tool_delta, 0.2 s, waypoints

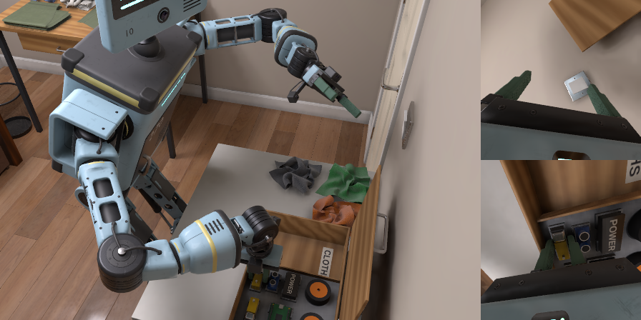R 30 1016 635, 1 100 0, 96 0 -28, 27. L 249 670 909, 41 2 -91, 65 69 31, 110. Base. Camera 1096, -1 69 73, 100 2 0

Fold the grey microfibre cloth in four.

R500500500 L516555483475498465500
